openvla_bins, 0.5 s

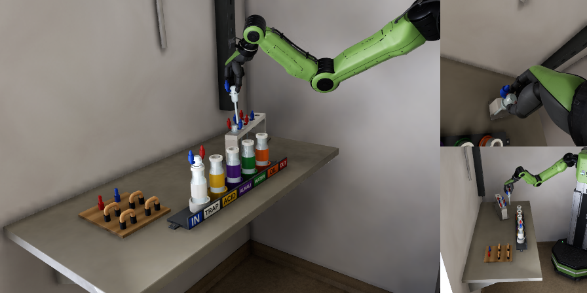R 51 -201 1342, 4 94 33, -47 -28 84, 17, tips 15 32 124, 25 65 126, 6 61 124, -10 43 56. Base. Camera 1344, -4 -94 -33

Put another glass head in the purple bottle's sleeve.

127 163 65 126 63 106 5 128 128 128 128 128 128 128 128 128 128 128 128 128 128 128
